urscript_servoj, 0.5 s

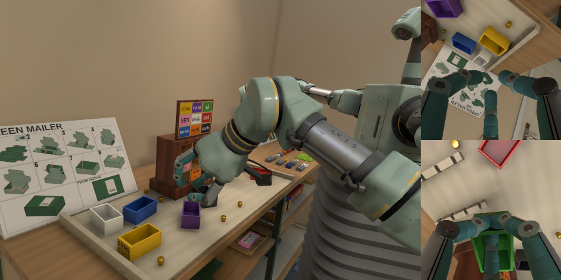R joints 98 49 -102 103 124 -100 -18, 496 -268 160, 1 -1 -100, -22 97 -1, 2, tips 0 -8 145, 6 1 145, -10 8 146. L joints 42 70 -24 111 108 -88 6, 522 381 240, 55 -31 -77, -45 67 -59, 24, tips 0 20 147, 17 -10 147, -17 -10 147. Torso joints 373. Base. Camera 388 837 456, 22 -95 -24, -97 -24 9
servoj([1.7185, 0.8505, -1.7840, 1.8026, 2.1629, -1.7389, -0.3219]) # right
rq_move(252) # right
set_thumb([0.000, -0.008, 0.145]) # right
set_index([0.006, 0.001, 0.145]) # right
set_middle([-0.010, 0.008, 0.146]) # right
servoj([0.7397, 1.2279, -0.4149, 1.9358, 1.8832, -1.5438, 0.0977]) # left
rq_move(213) # left
set_thumb([0.000, 0.020, 0.147]) # left
set_index([0.017, -0.010, 0.147]) # left
set_middle([-0.017, -0.010, 0.147]) # left
set_torso([0.373])
set_base([0.000, 0.000, 0.0000])

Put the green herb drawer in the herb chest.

servoj([1.9353, 0.5164, -1.9356, 1.8485, 2.2731, -1.5710, 0.7242]) # right
rq_move(218) # right
set_thumb([0.000, 0.012, 0.132]) # right
set_index([-0.020, -0.011, 0.124]) # right
set_middle([0.017, -0.010, 0.124]) # right
set_thumb([0.000, 0.020, 0.146]) # left
set_base([0.000, 0.000, -0.0003])
